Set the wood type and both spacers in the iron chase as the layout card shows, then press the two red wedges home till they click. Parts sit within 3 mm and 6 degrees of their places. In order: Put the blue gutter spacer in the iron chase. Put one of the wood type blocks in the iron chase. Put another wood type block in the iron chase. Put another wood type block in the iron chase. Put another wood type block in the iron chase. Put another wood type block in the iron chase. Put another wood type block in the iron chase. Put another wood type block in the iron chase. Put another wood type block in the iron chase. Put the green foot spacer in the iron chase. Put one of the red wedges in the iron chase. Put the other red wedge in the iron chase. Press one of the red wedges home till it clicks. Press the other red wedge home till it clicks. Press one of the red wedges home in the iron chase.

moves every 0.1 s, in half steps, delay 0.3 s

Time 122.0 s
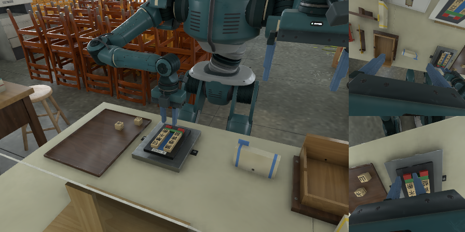C533 R493620427499600500591501458031e431566469 L559551356500600500409500542110e622508393

R498426492500500500540
R497414489500500500540
R496412491500500500540e494444478
R496426491500500500538e492436482
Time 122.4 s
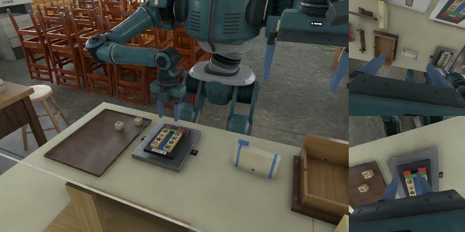C533 R492608425499600500591501458063e430561467 L559551356500600500409500542110e622508393

R497444493e493450489
R498466496e498466492
R499484497e498478496
R498494499
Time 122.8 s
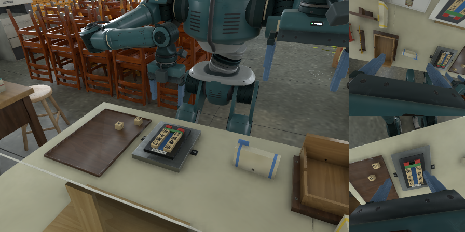C533 R492593424499600500591501458094e428549463 L559551356500600500409500542110e622507393

hold
R500500500
hold
hold
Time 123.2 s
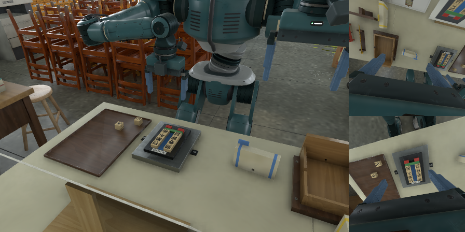C533 R491590423499600500591501458110e428546462 L559551356500600500409500542110e623507393

hold
hold
hold
hold
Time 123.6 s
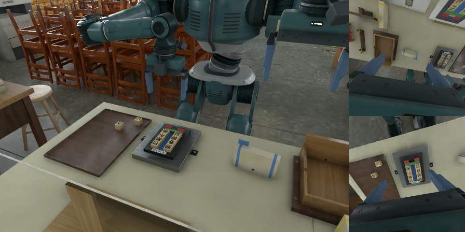C533 R491590423499600500591501458110e428546462 L559551356500600500409500542110e623507393

hold
hold
hold
hold
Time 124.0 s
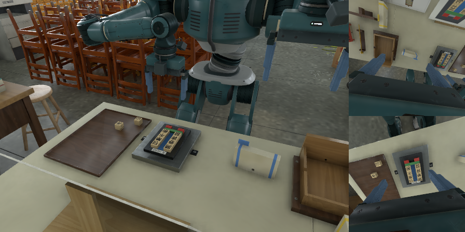C533 R491590423499600500591501458110e428546462 L559551356500600500409500542110e623507393

done
